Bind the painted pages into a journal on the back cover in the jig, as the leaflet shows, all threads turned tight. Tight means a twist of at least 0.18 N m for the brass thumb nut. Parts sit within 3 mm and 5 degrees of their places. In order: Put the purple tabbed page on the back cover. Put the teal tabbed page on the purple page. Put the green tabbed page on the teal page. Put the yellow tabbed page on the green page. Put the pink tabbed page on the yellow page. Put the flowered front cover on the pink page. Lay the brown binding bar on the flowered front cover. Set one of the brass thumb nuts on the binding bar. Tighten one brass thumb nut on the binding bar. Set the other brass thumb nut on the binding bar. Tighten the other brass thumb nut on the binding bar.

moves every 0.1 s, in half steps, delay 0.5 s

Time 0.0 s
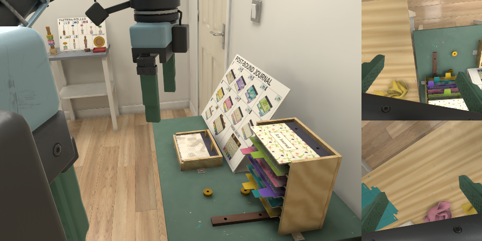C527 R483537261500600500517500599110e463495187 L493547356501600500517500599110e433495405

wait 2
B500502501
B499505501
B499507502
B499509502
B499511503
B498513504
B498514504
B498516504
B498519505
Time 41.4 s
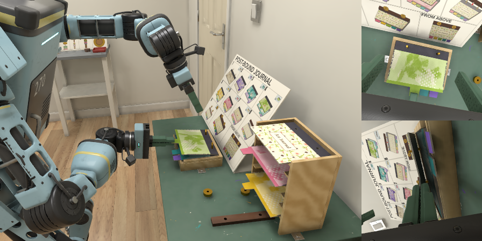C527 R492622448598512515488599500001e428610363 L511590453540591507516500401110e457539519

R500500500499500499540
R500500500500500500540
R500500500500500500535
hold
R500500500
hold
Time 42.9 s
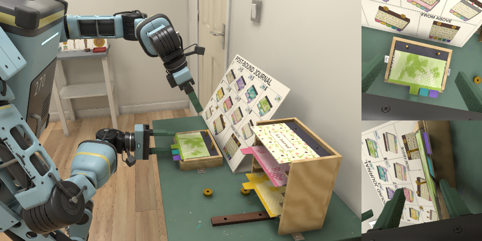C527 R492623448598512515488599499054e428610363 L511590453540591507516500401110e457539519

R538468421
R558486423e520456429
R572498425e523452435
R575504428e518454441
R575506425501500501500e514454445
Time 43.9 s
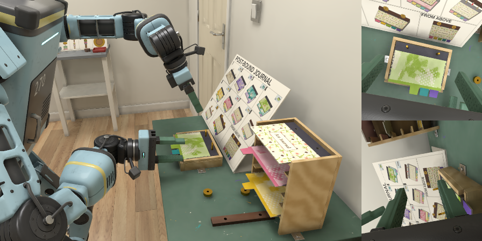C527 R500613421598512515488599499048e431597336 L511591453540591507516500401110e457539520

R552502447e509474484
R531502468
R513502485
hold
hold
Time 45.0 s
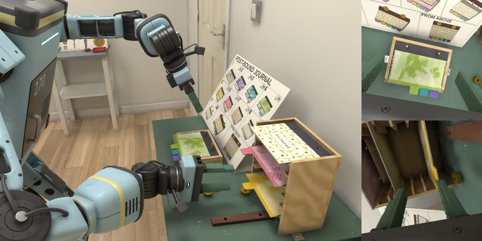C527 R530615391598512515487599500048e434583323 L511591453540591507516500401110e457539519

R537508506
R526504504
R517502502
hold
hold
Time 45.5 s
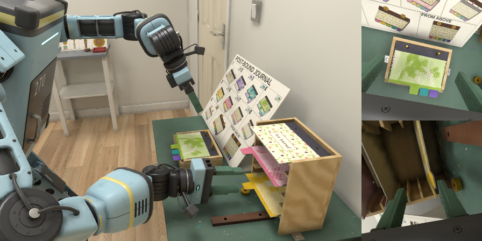C527 R537619392598512515487599500048e436585327 L511590453540591507516500401110e457539519

hold
R500500500500500500460
R500500500500500500460
R500500500500500500462
hold
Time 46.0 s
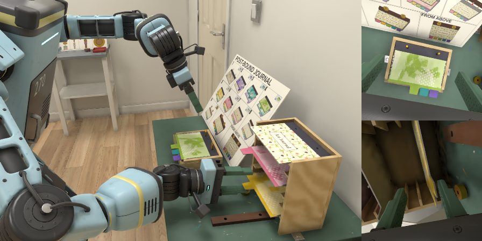C527 R543619393598512515487599500048e439587331 L511590453540591507516500401110e457539519

hold
hold
hold
hold
R489498498
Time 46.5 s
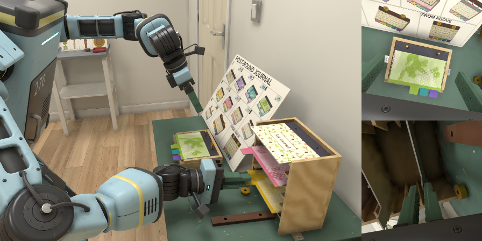C527 R543619393598512515487599500003e439586331 L511590453540591507516500401110e457539519

R474496496
R449494492e478488470
R424494489e468486461
R406498486e456486456
R396498485e451484456
R393496485e451482459
R396496491e455486466
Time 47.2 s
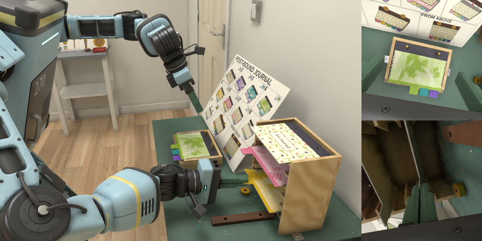C527 R540619392598513515487599500001e438586329 L511591453540591507516500401110e457539519

R414494515e471502488
R436490545e488522511
R461484577e505546539
R476482599e516562560
R484478609e523564577
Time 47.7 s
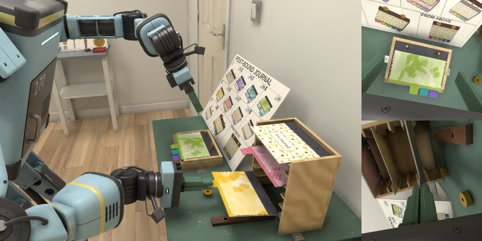C527 R515618388598513515487599500001e426581317 L511590453540591507516500401110e457539519

R484480609e522562584
R482486607e521558591
R481494609e518554597
R482496610e513548603
R482500610e511542606
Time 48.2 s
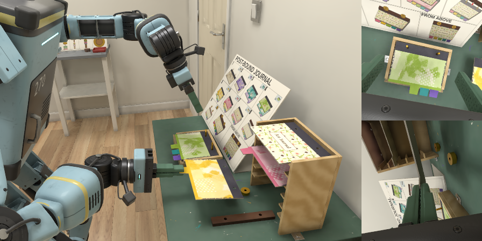C527 R499615403598513515487599500001e424589322 L511591453540591507516500401110e457539519

R484502606e508534603
R485504599e503524596
R487504574e500514572
R491506546
R497506519
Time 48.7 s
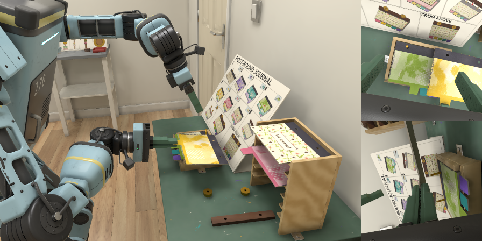C527 R494612433598513515487599500001e429605348 L511590453540591507516500401110e457539519

R500504506
hold
hold
hold
hold
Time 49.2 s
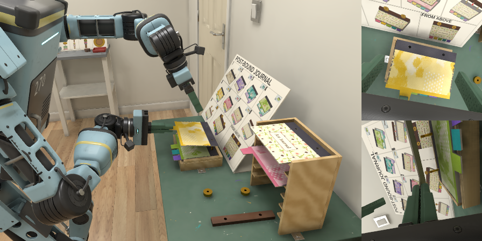C527 R491613455598512515487599499001e430610370 L511591453540591507516500401110e457539519

R500502500
R501504501
R501506501
R501508501
R499512501
R499516501
R500520500
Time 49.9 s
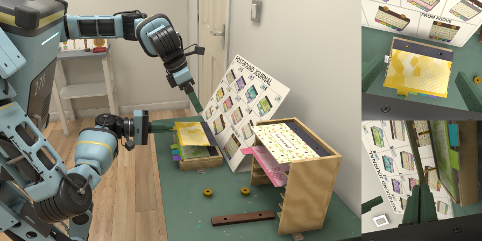C527 R491613456598513515487599500001e430611370 L511590453540591507516500401110e457539519

R500524500
R499526499
R499522499
R500512500
R500506500
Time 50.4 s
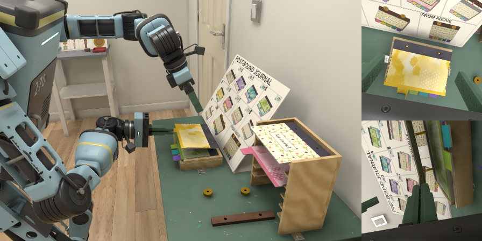C527 R491616456598512515487599500001e429611371 L511590453540591507516500401110e457539519

hold
hold
hold
R500498500500500500540
R500498500500500500540
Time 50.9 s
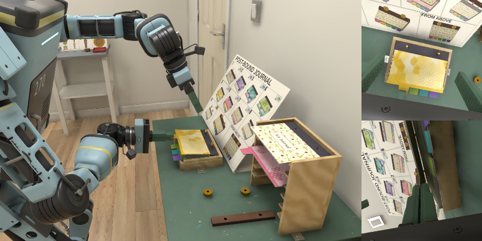C527 R491622456598512515487599500001e428612371 L511590453540591507516500401110e457539519

R500500500500500500540
R500500500500500500532
hold
R500500500
hold
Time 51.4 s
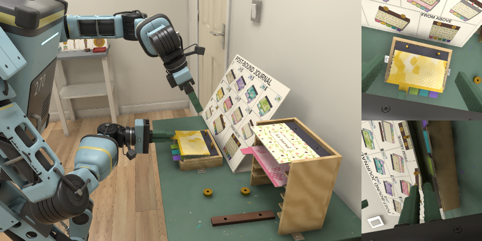C527 R491622456598513515487599500015e428612371 L511590453540591507516500401110e457539519

hold
R491500498
R480496493500500500494
R473484476
R473470458e497494455
R491456438
R513446426
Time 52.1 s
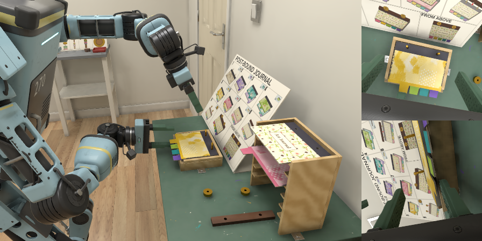C527 R491622456598513515487599500054e428612371 L511590453540591507516500401110e457539519

R538452421
R559458421e528458423
R569466425e531452429
R576466423e527450430
R575470425e520450435
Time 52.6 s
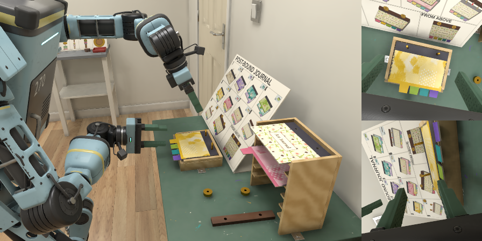C527 R486616447598513516487599500048e427610361 L511590453540591507516500401110e457539520

R575468425e518446438
R575468425e515444441
R575468425e512444447
R571472426e510448453
R567472431e506450460
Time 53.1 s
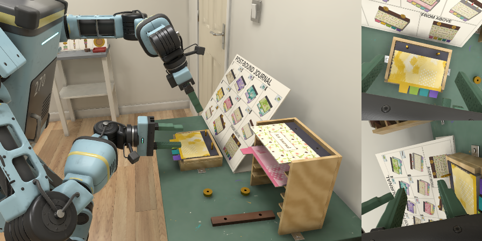C527 R501605426598513516487599500048e433599342 L511591453540591507516500401110e457539520

R551478449
R531486468
R513496485
R504498496
hold
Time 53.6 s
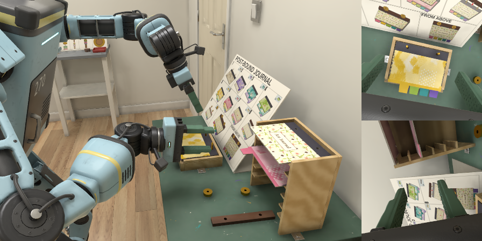C527 R521596406598512515487599500048e437585327 L511590453540591507516500401110e457539520

hold
R507504501
R516510503
R529514507500502500500
R539516508
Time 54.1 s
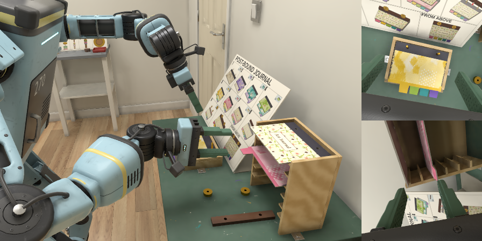C527 R529593398598512516487599500048e437579322 L511591453540591507516500401110e457539519

R542512507
R537508506
R526504504
R516502503
R507500501
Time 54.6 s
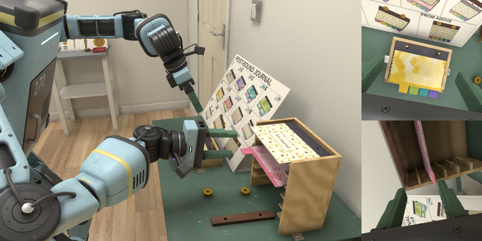C527 R532595399598512515487599500048e438581325 L511590453540591507516500401110e457539519

hold
hold
R500500500500500500460
R500500500500500500460
R500500500500500500460
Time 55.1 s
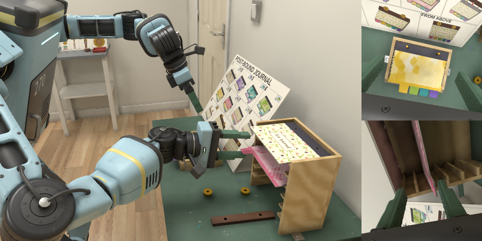C527 R541597400598512514487599500048e442582329 L511590453540591507516500401110e457539519

hold
hold
hold
hold
hold
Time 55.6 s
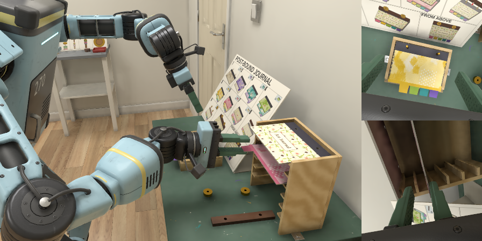C527 R541597400598513515487599500018e442582329 L511590453540591507516500401110e457539519

R489498498
R474496496
R449496492e479492473
R423494488e468490464
R403496486e456490459
R396496485e452488458
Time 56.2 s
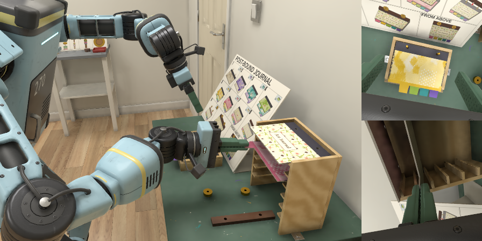C527 R541597400598512515487599500001e442582329 L511591453540591507516500401110e457539519

R392498487e451488462
R399502493e456496471
R416506519e473516497
R438510549e493544529
R461514580e509568562
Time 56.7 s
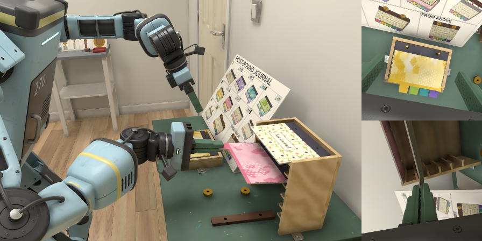C527 R522595397598513515487599500001e435581322 L511590453540591507516500401110e457539520

R478520600e519580587
R485520610499498499500e521576599
R484522611e517568601
R484524609e513558603
R481528609e508550606
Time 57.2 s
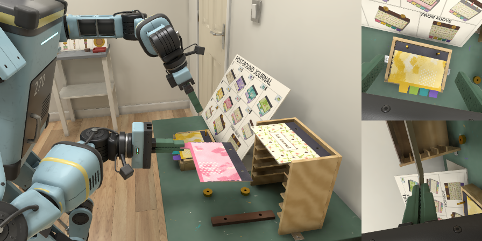C527 R499597403598513515487599500001e426583319 L511591453540591507516500401110e457539519

R482530607e503540602
R482530607e500532602
R483530603
R484530596
R489524570
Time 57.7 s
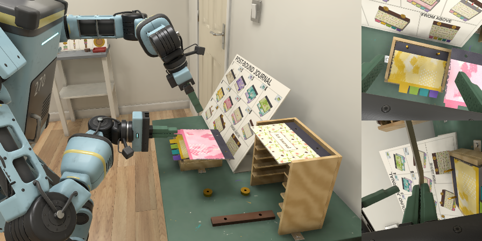C527 R495603432598512515488599499001e431602345 L511591453540591507516500401110e457539519

R493518544
R496512520500498500500
hold
hold
R500500500
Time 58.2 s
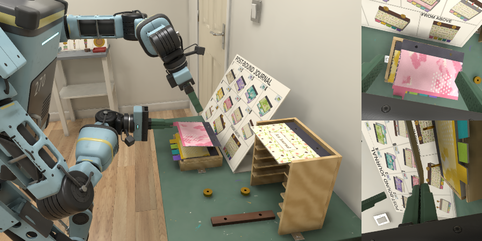C527 R490611460598512515488599499001e430611373 L511590453540591507516500401110e457539519

hold
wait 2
R500502500
R500506500
R500510500500502500500
R500514500
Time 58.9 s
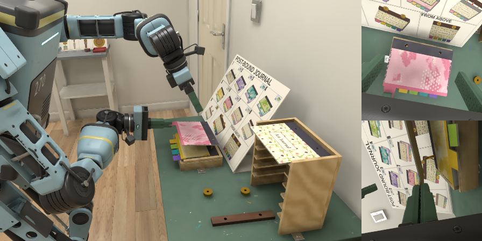C527 R490613464598512516488599499001e429611378 L511590453540591507516500401110e457539519

R500518500
R499524501
R499528501e501500501
R500524500
R501514499
R500508500
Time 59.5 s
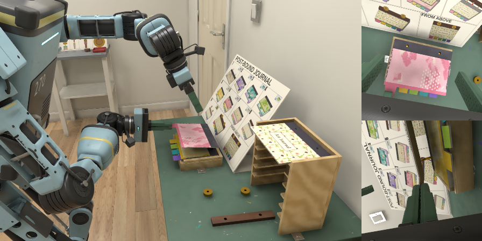C527 R490616464598512515488599499001e429612378 L511590453540591507516500401110e457539519

hold
hold
hold
R500500500500500500540
R500500500500500500540
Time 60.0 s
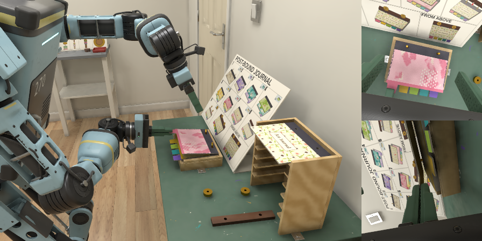C527 R490621464598512515488599499001e428612379 L511590453540591507516500401110e457539519

R500500500500500500540
R500500500500500500530
hold
hold
hold
hold
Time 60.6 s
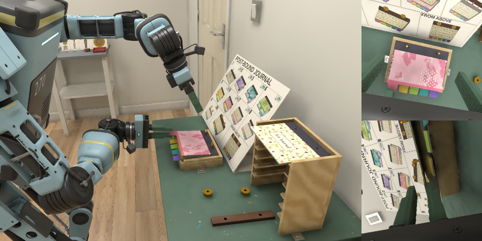C527 R490622464598512515488599499024e428612379 L511590453540591507516500401110e457539519

R489498498
R478496491500500500494
R473484476
R476468457
R491452435
R512446423e514484427
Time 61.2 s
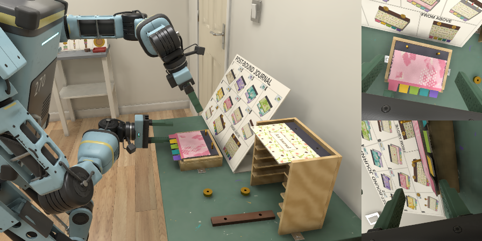C527 R490621464598512515488599499054e428612379 L511590453540591507516500401110e457539519

R536448417e525472421
R552454418e527466422
R560456417e527460422
R562460418e524458425
R566458417e522452424
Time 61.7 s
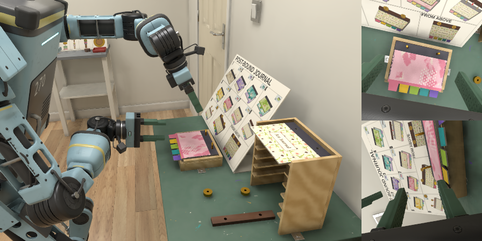C527 R485613453598513515487599499048e426612369 L511590453540591507516500401110e457539520

R565462418e518448428
R566460417e514442430
R566460417e510438431
R566460417e507436434
R565462418e504438442
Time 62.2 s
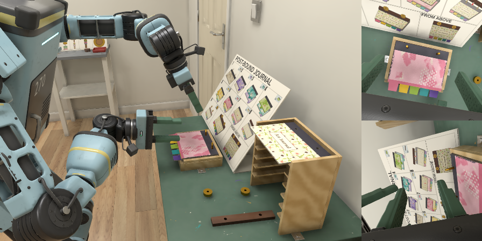C527 R499601430598512515488599499048e433603348 L511591453540591507516500401110e457539520

R565462418e500438446
R563460420e497438452
R563460420e495442458
R558464426e495450466
R542474444e496464478
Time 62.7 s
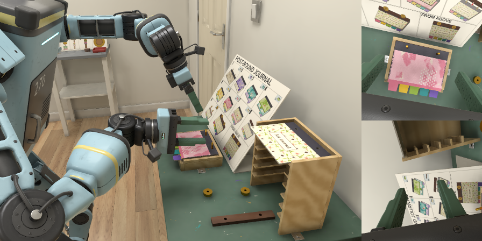C527 R516591410598512515488599499048e436587328 L511590453540591507516500401110e457539520

R526484464500502500500e498478487
R512492484
R504498496500500500500
hold
hold
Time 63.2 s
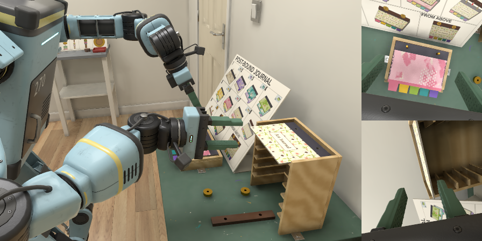C527 R534580386598512515488599499048e436571316 L511591453540591507516500401110e457539520

R507504501
R516508503
R530514505
R539516508
R540512506
R536506508
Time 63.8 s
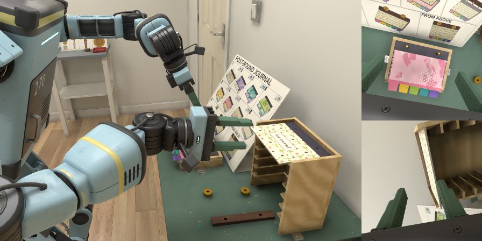C527 R536579383598512515488599500048e435568314 L511591453540591507516500401110e457539519

R526504504
R516502503
R507500501
hold
hold
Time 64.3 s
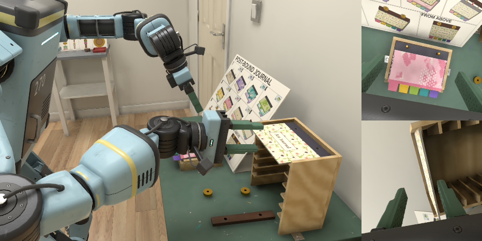C527 R544582385598512515488599500048e439572319 L511591453540591507516500401110e457539519

R500500500500500500460
R500500500500500500460
R500500500500500500460
hold
hold
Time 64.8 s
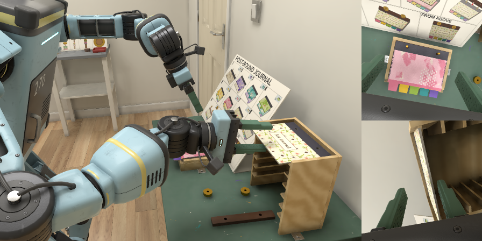C527 R548582385598512515488599500048e441573321 L511590453540591507516500401110e457539519

hold
hold
hold
R490500499
R476498497
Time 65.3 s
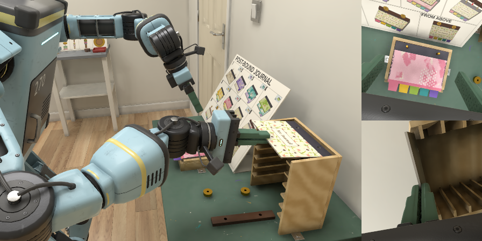C527 R548582385598512515488599500002e441573321 L511590453540591507516500401110e457539519

R451494492
R430492489
R411496485500500500500
R403498486e452466455
R400500489
R405504496
R422514516
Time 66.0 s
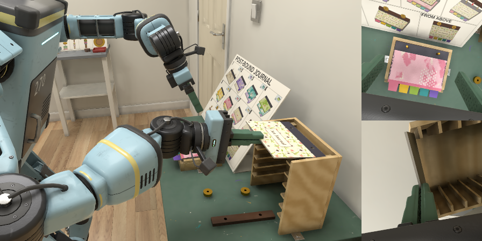C527 R543582385598512515488599500002e438572318 L511591453540591507516500401110e457539519

R443528540
R463542566
R474552581
R478554588e521588567
R478554588e517580571
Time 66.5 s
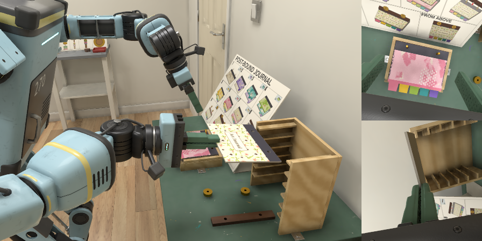C527 R517582382598513515487599499002e426564307 L511590453540591507516500401110e457539520

R478552588500498500500e511576574
R477550589e506570578
R479544593e508564585
R482534596e508556590
R483532597e507550592
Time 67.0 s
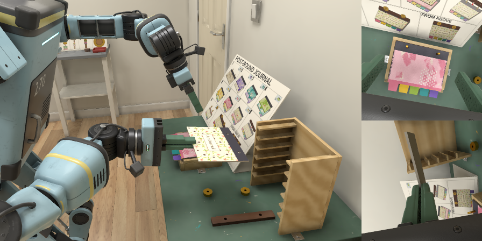C527 R507593399598512514487599499002e428582318 L511591453540591507516500401110e457539519

R486530597e506544593
R486528594e504536592
R485526586e502526582
R490520563
R494514537
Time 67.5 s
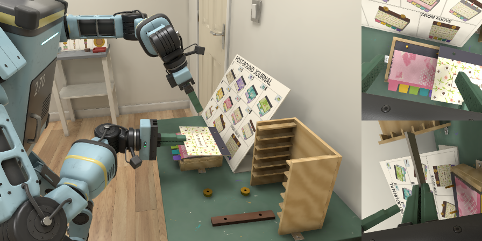C527 R501605424598512515488599499002e430600340 L511590453540591507516500401110e457539519

R497510516
R499506504
hold
hold
hold
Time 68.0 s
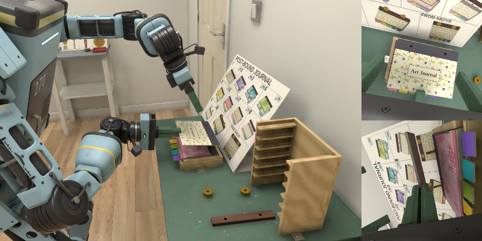C527 R498613447598512515488599499002e431609363 L511590453540591507516500401110e457539519

hold
R500502497
R500506497
R499508499500502500500
R499512499
R500516500
R500522500
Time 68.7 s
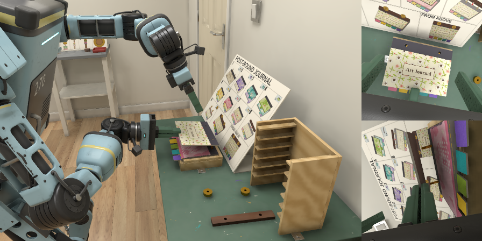C527 R497614449598513515487599499002e431609365 L511590453540591507516500401110e457539519

R500526500
R500522500
R500512500
R500506500
hold
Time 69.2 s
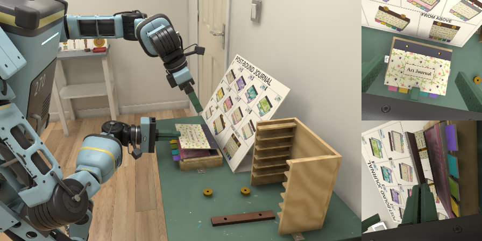C527 R497617449598513514487599499002e430610365 L511590453540591507516500401110e457539519

hold
hold
R500500500500500500512
hold
hold
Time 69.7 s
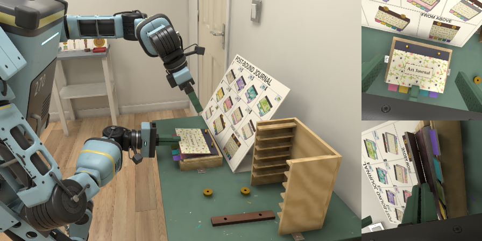C527 R497622449598513514487599499002e429610365 L511590453540591507516500401110e457539519

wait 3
R496498499 L494502513499500501500
R490498499 L486504531498498506500
R481498497 L475506555496494510500
R477494493501500501526 L466508574494490513500
R475482480509502511500 L461510586494490516500
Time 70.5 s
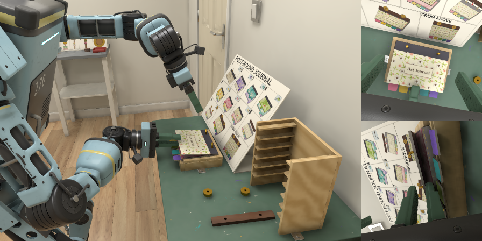C527 R497622449598513514487599499014e429610365 L511590453540591507516500401110e457539519

R479470463518506524500e491496468 L459512592494490516500
R491462444531512538500e496492459 L454512591495488517500
R504462429538516547500 L447514587495488517500
R525478421540520551500 L441516581495488517500
R546496418539524553500 L437516580495488517500e448502571
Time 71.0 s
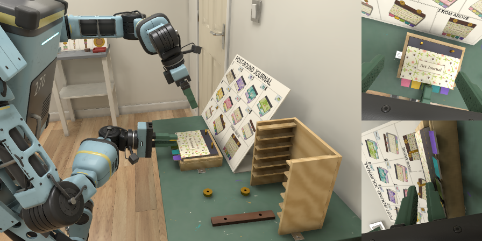C527 R494621448598513515487599500021e427611364 L506592464534594505520498402110e454541530

R559510419537528554500 L435516579497490519500
R565516418534532555500 L434516578497490519500
R564518415530536553500 L434518575497488519500
R564516415529540552500 L440514570497490516500
R563516417524542551500 L456510552498492511500
